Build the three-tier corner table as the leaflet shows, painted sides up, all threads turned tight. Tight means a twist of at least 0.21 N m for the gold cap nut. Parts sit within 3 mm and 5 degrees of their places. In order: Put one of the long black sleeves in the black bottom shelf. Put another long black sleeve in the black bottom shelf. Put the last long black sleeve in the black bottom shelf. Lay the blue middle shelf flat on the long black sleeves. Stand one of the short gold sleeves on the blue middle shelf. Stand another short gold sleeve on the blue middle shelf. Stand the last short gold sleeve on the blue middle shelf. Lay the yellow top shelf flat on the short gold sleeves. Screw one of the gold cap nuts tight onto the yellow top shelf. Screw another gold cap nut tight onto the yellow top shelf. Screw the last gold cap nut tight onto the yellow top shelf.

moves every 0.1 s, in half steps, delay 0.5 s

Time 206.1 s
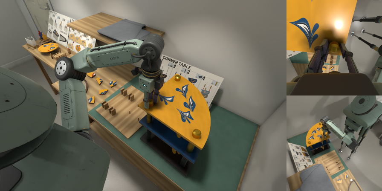C545 R506622362500600499463499407037e424595381

R500500500500408500500e503504503
R500500500500438500463e502502501
R500500500500468500500
hold
hold
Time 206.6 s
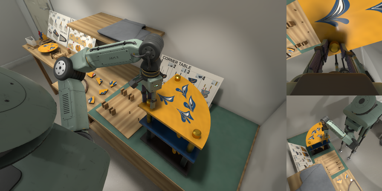C545 R506622362500600499563499423037e424595380

hold
hold
hold
hold
R499500502500546500500
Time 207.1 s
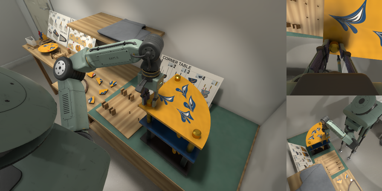C545 R506622362501600499583499444028e424594380

R499500502500590500500
R499500502500612500500e540556539
R499500502500612500500e523532522
R500500500498610499500e508510507
R500500500498610499500e502502501
R500500500498614499500e500500500
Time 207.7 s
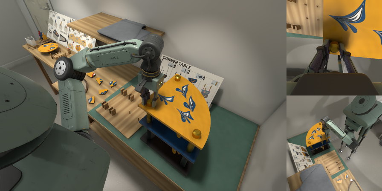C545 R506622362500600500570499429028e428600384

R500500500498612499500e500500500
R500500500498612499500e498500499
R500500500497612500500e500500500
R500500500497614500500e500500500
R500500500497612500500e500500500
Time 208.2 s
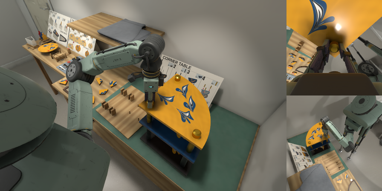C545 R506622362500600500478500402028e431604387

R500500500497612500500e500500500
R498500499499608502500e500500500
R498500499500594500500e501498498
R498500499500582500500e501498498
R498500499499572502500e500498500
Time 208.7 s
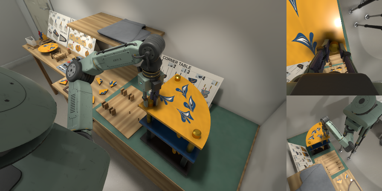C545 R506622362500600500406500467028e431603387

R498500499499566502500e504500501
R498500499500544503500
hold
R500500500501506498500
hold
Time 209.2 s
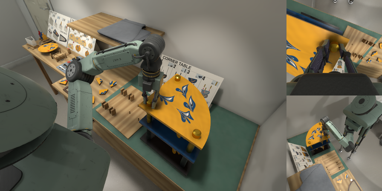C545 R506622362500600500412500548028e430603387

R500500500498502499514
hold
hold
hold
hold
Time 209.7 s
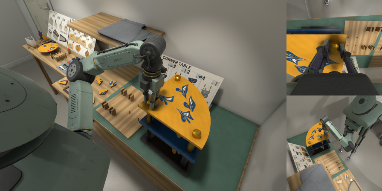C545 R506622362499600500426499568028e431603387

hold
R498478499501500498503e492478488
R497456497500500494513e484466479
R488452492499502483500e468484485
R475464492502502473521e447512494
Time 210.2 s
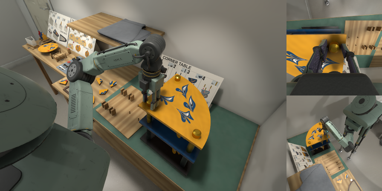C545 R506622362499600499427500568042e431604387

R448480493516496469500e418522491
R423490489530488471510e388514470
R406504483536490483500e374500447
R408518479532496496500e386496436
R425524483524502502500e408500442
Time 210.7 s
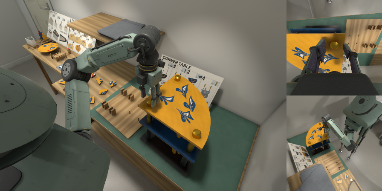C545 R504614361510600499428508569060e425601384

R446520486516504503500e433502453
R471512491e462500470
hold
hold
hold
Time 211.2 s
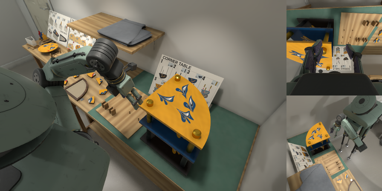C545 R483615357524593527425500567070e396603373

hold
hold
hold
hold
hold
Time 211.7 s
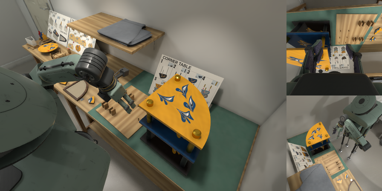C545 R479617356523593529426497567070e392603369

hold
hold
hold
hold
hold
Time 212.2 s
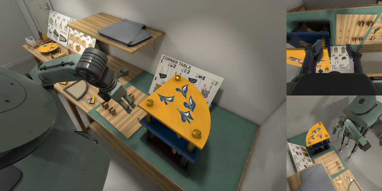C545 R479617356523593529426497567070e392603369

hold
hold
hold
hold
hold
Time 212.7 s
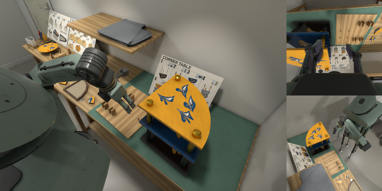C545 R479617356523593529426497567070e392603369

done
